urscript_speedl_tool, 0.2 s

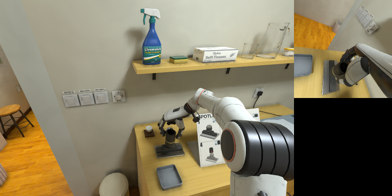R 142 572 604, 0 100 -1, -93 1 37, 60, tips 22 26 177, 34 107 178, 9 108 178, -15 61 79, -31 59 72. Base. Camera 1599, 0 48 88, 100 0 0

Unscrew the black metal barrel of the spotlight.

speedl(in_tool([0.002, 0.003, 0.006, 0.01, 0.00, 1.55]), a=5)
rq_move(129)
set_thumb([-0.005, 0.000, 0.000])
set_index([0.000, 0.005, 0.000])
set_middle([0.000, 0.000, 0.000])
set_ring([0.000, -0.005, 0.025])
set_little([0.005, -0.005, 0.020])
set_base([0.000, 0.000, 0.00])
